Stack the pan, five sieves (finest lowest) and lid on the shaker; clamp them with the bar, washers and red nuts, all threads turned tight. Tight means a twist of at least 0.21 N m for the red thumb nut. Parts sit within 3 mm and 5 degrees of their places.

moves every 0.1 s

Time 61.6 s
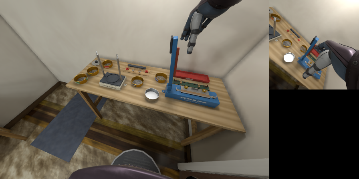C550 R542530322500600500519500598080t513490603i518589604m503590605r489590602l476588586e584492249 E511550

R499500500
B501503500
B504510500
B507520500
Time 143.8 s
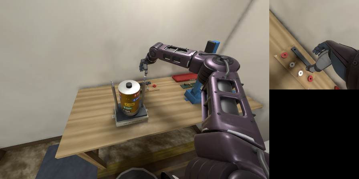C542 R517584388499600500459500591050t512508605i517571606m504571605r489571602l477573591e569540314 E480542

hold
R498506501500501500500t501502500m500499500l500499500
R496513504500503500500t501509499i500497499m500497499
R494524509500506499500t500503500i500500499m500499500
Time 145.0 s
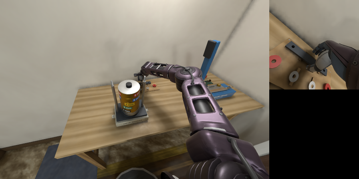C542 R513614398500600500478501598048t513509605i517569606m504570605r489571602l477572591e554553321 E480542

R499502499
hold
hold
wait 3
R500498500
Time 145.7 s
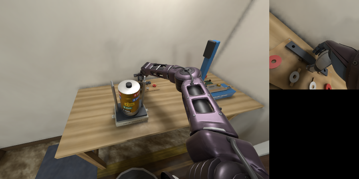C542 R513615398500600500478500598048t513509605i517569606m504570605r489571602l477572591e554553321 E480542

hold
hold
hold
R500508500t500511500i500488500m500488500r500488500l500487500
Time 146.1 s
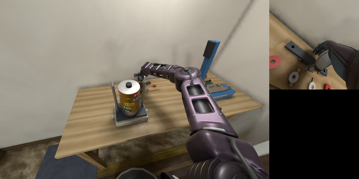C542 R513614399500600500478500598047t513510605i517569606m504569605r489570602l477572592e554554321 E480542

R500515500
R500513500t500511500i500487500m500488500r500487499l500489500
Rt500509500r500494499l500495500
Rt500501500m500495500r500495500l500495500
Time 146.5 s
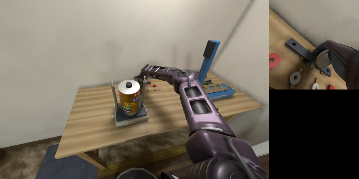C542 R513619399500600500478500598023t513520605i517556606m504556606r489556602l477557592e553556321 E480542

Rt501512496i500493497m500497498r500494500l500494500
R499499499t502525491i500486495m500494497r501497499
Rt503533485i500483493m500493496r501495499
Rt503533485i499481493r501495498
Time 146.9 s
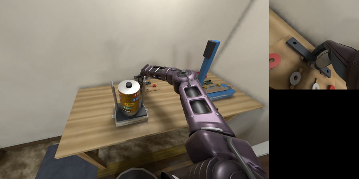C542 R513619399500600500478500598020t514522604i518555605m504555605r489555602l477552592e552556321 E480542

Rt503534484i499479492m500490496l500498500
hold
Rt502532486m500490497
Rt501529487i498480492m500491497r500496499
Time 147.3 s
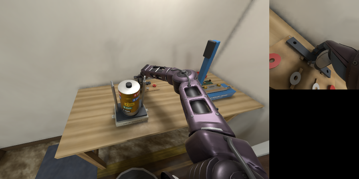C542 R513619399500600500478500598020t514522604i520555606m503555605r490554602l477550592e552556321 E480542

Rt500527489i497483494m500492497
Rt500524492i497485495m500493498
R499494498t500521493i498486496m501494498r500497499
R499487497t499519494m501495498
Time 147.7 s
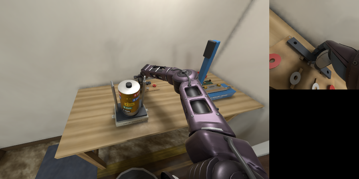C542 R513618399500600500478500598020t514522604i517555606m503555605r489554602l477550592e553556321 E480542

R498477490t499518494i500487496
R495470479i500488496
R492464469
R490463462t500522493i499487496
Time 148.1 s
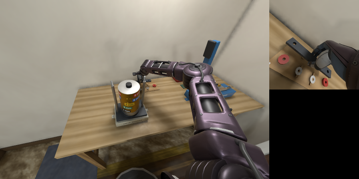C542 R511606390500600500478500598021t513521604i518554606m504555605r489554602l477550592e559548319 E480542

R489462457500499500500t500525491i499485495m500494498r501497499e524472488
R488462456500498500500t501526491e520474488
R488460457499494500500e519476487
R489459460499491500500t501525491
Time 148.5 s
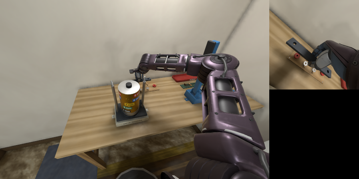C542 R506591374500600501473499596020t513522604i517555606m504555605r490554602l477550592e568538314 E480542

R490457464499487500500
R491455468499483500500t500524492
R490453472499482500500
R488452474500483500500t500523492i500486495e504482491
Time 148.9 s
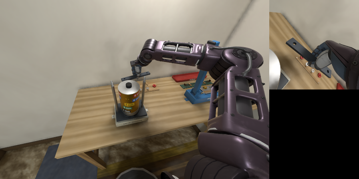C542 R503573361500600500453500588021t513521604i517555606m504555605r490554602l477550592e574532309 E480542

R484454472500489500500e499479492
R482457467499498500500t500522493m500495498e494476493
R482461460499506500500e492473491
R486468454500512499500e492465485
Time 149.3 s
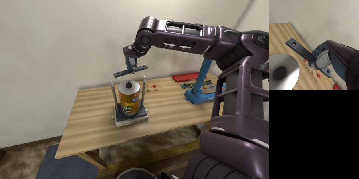C542 R496556348500600500452500588021t513521604i518554605m503555605r490554602l477550592e572522306 E480542

R491476452500515499500e492459478
R495483454500515500500e494459473
R498492463500512500500e495469477
R500501476500508500500e498484487
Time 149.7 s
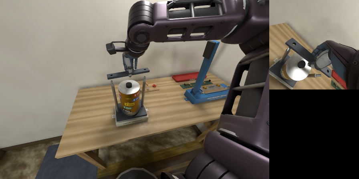C542 R495551331500600501470499595021t512521604i518554605m503555605r490554602l477550592e569507297 E480542

R500505488499504500500
hold
hold
Rt501523492
hold
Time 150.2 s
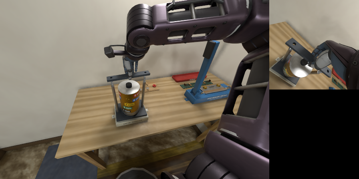C542 R495552330500600500472500596021t512521604i518554605m503555605r490554602l477550592e569506296 E480542

hold
Rt502524491
R498500499
hold
Rt501525491i499485495m500494498
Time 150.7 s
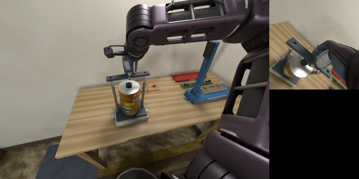C542 R495552329500600500472500596020t513522604i517555606m503555605r490554602l477550592e569506296 E480542

Rt501526491i499484495r500496498
Rm501493498
Rt501525491
R499500499t501523492m501494498r500498499
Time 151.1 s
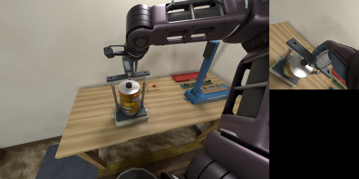C542 R495552329500600500472500596020t513522604i517555606m504555605r489554601l477550592e569506296 E480542

R499501499501501500500t500522493i500485495
R499502500501502501500t500521493i500486495m500495498
R499503500t500520494
R499504499t500519494i500487496r500498500
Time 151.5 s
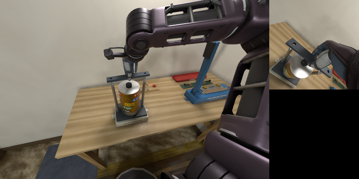C542 R494554330499600501473499596021t513521604i517554606m504555605r489555601l477550592e569506296 E480542

R499506499t500520494
R499507499
R499510499t501522493r501497499
R499512499
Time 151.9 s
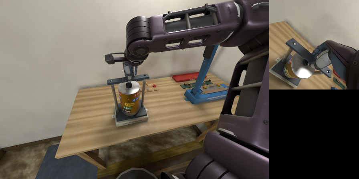C542 R494557330499600501473499596021t513521604i517555606m504555605r489555602l477550592e569507297 E480542

R499512499i500486495
R499510499t501523492r500497499
R499508499
R499505499
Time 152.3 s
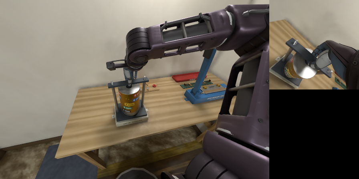C542 R494562330499600501473499596021t513521604i517554606m504555605r489554602l477550592e568508299 E480542

Rt501524492
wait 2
R500501499t500513497i500492498m500497499r500499500
R500500499t500500499i500499500m500499500r500499500
Rt500498500i500502500m500502500r500502500l500502500
Rt500496500i500504500m500504500r500504500l500505500
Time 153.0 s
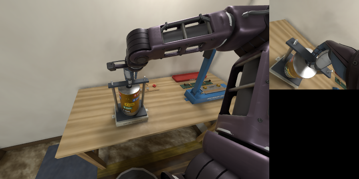C542 R494562330499600501473499596024t513519604i517556606m504556605r489555602l477551592e569509299 E480542

Rt500491500i500512500m500511500r500511500l500514500
Rt500488500i500514499m500513500r500512500l499516501
Rt500492500i500510499r500510500l500515500
Rt500497500i500504500
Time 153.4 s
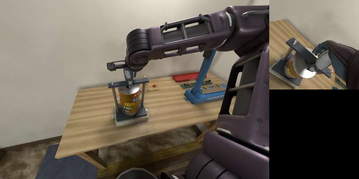C542 R494562330499600501473499596047t513509604i517569605m504568605r489568602l476568593e569509299 E480542

hold
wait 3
R499499499
R499498499
R499494499
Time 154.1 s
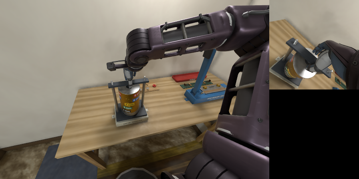C542 R494562330499600501473499596049t513508604i517570606m504570605r489570602l477572592e569509299 E480542

R499489499
R499483499e500492493
R499478499
R499477499
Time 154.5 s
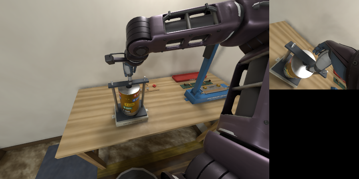C542 R494555330499600501473499596049t513509604i517570606m504570605r489570602l477572592e569506297 E480542

R499481499
R499489500
R499495500
hold
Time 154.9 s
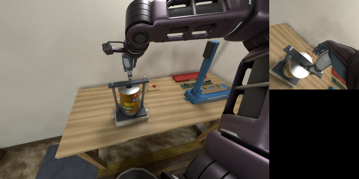C542 R494550330499600501473499596049t513509604i517570606m504570605r489570602l477572592e569505296 E480542

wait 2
Rm499499500
Rt500496501i499505501m500490496r500495499l500499500
Rt500489501i498512500m500475483r501478490l502485499
Rt500484499i496516498m501471468r502468474l505467487
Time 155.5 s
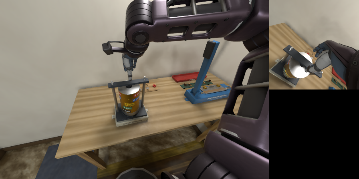C542 R494550330499600501473499596051t513501606i516579606m503550594r490554596l478561592e569505296 E480542

Rt500486498i496513497m502479467r502472462l505465469
Ri498507498m501492479r502487466l502480462
Rl501494475
Rm500499495l500500489
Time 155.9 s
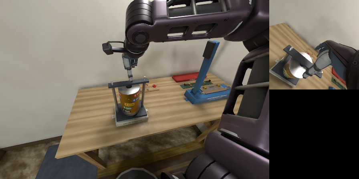C542 R494550330499600501473499596060t513490603i513589604m505537566r492534557l482532553e569505296 E480542

Rm500500496r500500498l501500496
R500501503t500508501i499490499r500500499
R501503510t500511496i500483490
R503507521t500512493i500484487
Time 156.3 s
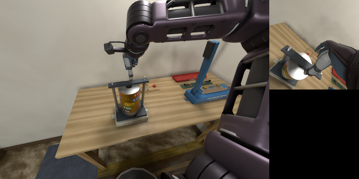C542 R495551333499600501473499596043t513500603i513573599m505537563r492534556l483532551e569506296 E480542

R505511532t500512487i501490489
R507515541t500512490i501490496
R508519548501501500500t500511493i501490499e497515514
R508524547t501510497i500495500
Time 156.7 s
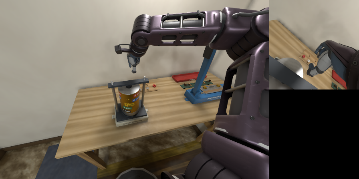C542 R498558350499600500474499597022t513514591i514561591m505537563r492533556l483532550e568512301 E480542

R509531543501501499500t500505499i500496500
R510538537500502499500t500502500i500498500
R510543532e501530517
R511547528t501502500
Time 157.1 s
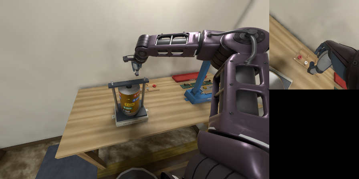C542 R502574365500600500476500597017t513518590i514559591m505537563r492533556l483532550e567521308 E480542

R511548524t500501500i500498500
R511549522501501500500t501505499i501494498m500500498r500500498l500500498
R511549521t500501500i500498500m500500499r500500499l500500499e501532511
R512549521501501500500i499502500m500500501r500500501
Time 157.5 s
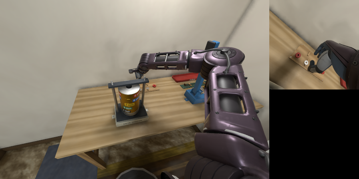C542 R507594375500600500476500597012t514521590i514556591m505536561r492533554l482532549e567533313 E480542

R512549521i499504501m500500501r500500501l500500501
R511546518501501500500
R509543515
R507535510
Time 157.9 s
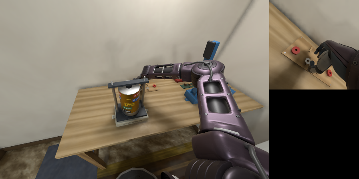C542 R512613382500600500477500597015t514520590i514559591m505536562r492533555l482532550e565545316 E480542

R504525505
R501514501
hold
R499500499500501500500
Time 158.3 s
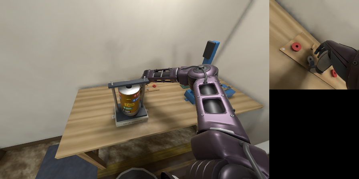C542 R513618383500600501477499597015t514520590i514559591m505536562r492533555l482532550e564549317 E480542

hold
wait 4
R500498499
hold
hold
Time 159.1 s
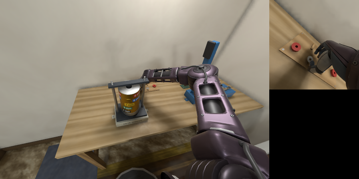C542 R513618383500600501478499598015t514520590i514559591m505536562r492533555l482532550e564549317 E480542

hold
R499506499
R500511499e497502501
R500512499
R500507499
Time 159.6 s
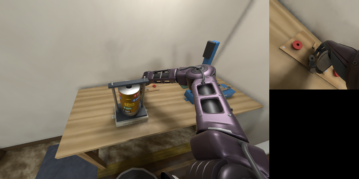C542 R513622383500600501478499598015t514520590i514559591m505536562r492533555l482532550e563550318 E480542

hold
hold
Rt501505500i501495500
hold
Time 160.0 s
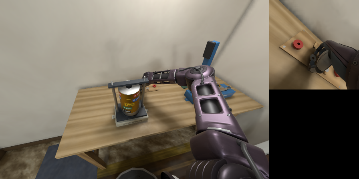C542 R513623383500600501478499598012t514522590i514557591m505536562r492533555l482532550e563550318 E480542

Ri501495500
Rt500499500i500499500
R499500499t500500499i500498499l500501499
Rt500502498i500496498m500500497r500500498l500500498
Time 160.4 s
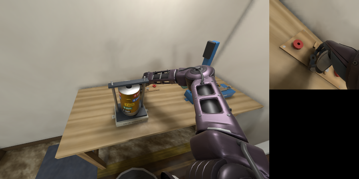C542 R513623383500600501478499598010t514523590i515555591m505536562r492533555l482533550e563550318 E480542

hold
Rt500504499i500496499m500500497r500500497l501500498
Rt500504499i501495499m500500497l501500498
Rr500500498
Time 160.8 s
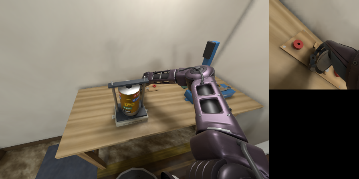C542 R513623383500600501478499598010t514523590i515555591m505537558r492533552l483533547e563550318 E480542

Rm500500497r500500498l500500498
hold
R500498499m500500498r500500498l500500498
R500494499m500500498r500500498l500501498
R499485498500499500500
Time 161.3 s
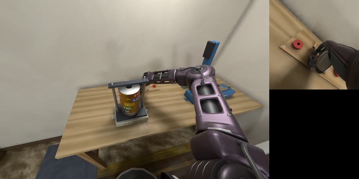C542 R513622383500600500478500598010t514523591i515554592m505537555r492533550l482533545e563550318 E480542

R497476497500497500500
R493466494500492500500m500501499r500501499l500501499
R488456490501487500500
R484451484500484500500e509476492
